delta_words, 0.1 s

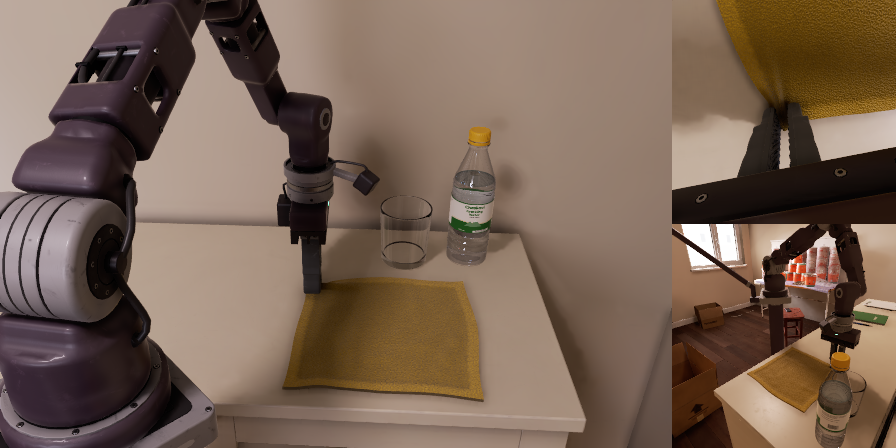R -35 543 782, 0 100 0, -4 0 -100, 11. Camera 1359, 0 50 87, 100 0 0

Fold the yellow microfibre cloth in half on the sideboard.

R down 2 tipaway 0 close 5
